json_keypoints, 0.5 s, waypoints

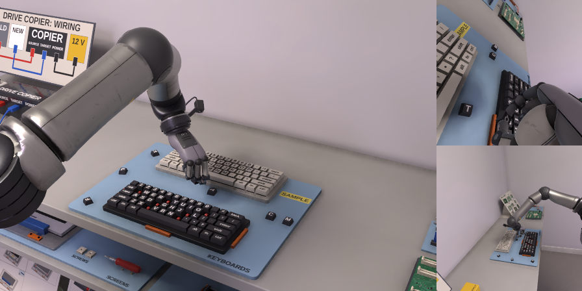R 507 -181 57, 0 0 -100, -45 -89 0, 6, tips 15 25 91, 15 50 92, 5 38 53, -8 36 47. Base. Camera -289 -711 671, 75 45 -48, 50 -87 -2
{"arm": {"points": [507.3, -181.3, 177.2, 513.0, -169.6, 57.2, 501.3, -192.6, 57.2], "thumb": [15.1, 25.4, 90.6], "index": [15.1, 49.8, 91.9], "middle": [5.3, 37.7, 52.8], "ring": [-8.3, 35.9, 46.8]}, "base": [0.0, 0.0, 0.000]}

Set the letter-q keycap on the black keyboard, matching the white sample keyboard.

{"arm": {"points": [473.4, -102.8, 173.6, 481.9, -98.5, 53.5, 463.1, -105.6, 53.6], "thumb": [15.6, 31.4, 88.1], "index": [16.1, 44.3, 89.3], "ring": [-8.3, 35.9, 46.7]}, "base": [-0.1, 0.1, 0.000]}
